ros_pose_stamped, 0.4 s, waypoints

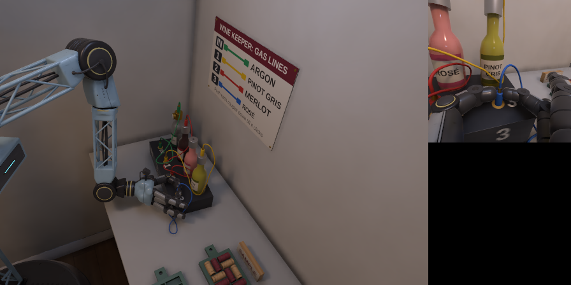R 667 280 93, 99 10 -9, 10 -99 2, 7, tips 0 -17 157, 30 100 175, 0 14 159, -30 100 175. Base. Camera 677 -432 942, 10 76 -64, 99 -3 12
pose: {position: {x: 0.6667, y: 0.2805, z: 0.0931}, orientation: {x: -0.736, y: -0.044, z: -0.675, w: 0.028}}
gripper: {position: 0.0072}
thumb: {thumb_x: 0.0000, thumb_y: -0.0167, thumb_z: 0.1568}
index: {index_x: 0.0303, index_y: 0.0998, index_z: 0.1747}
middle: {middle_x: 0.0000, middle_y: 0.0138, middle_z: 0.1590}
ring: {ring_x: -0.0303, ring_y: 0.0997, ring_z: 0.1748}
base: {forward: 0.0000, left: 0.0000, turn_left: 0.000}

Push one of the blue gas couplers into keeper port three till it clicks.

pose: {position: {x: 0.6671, y: 0.2803, z: 0.0932}, orientation: {x: -0.735, y: -0.045, z: -0.676, w: 0.028}}
gripper: {position: 0.0099}
thumb: {thumb_x: 0.0000, thumb_y: -0.0189, thumb_z: 0.1564}
index: {index_x: 0.0303, index_y: 0.0994, index_z: 0.1750}
middle: {middle_x: 0.0000, middle_y: 0.0148, middle_z: 0.1590}
ring: {ring_x: -0.0303, ring_y: 0.0993, ring_z: 0.1750}
base: {forward: -0.0001, left: 0.0000, turn_left: 0.000}
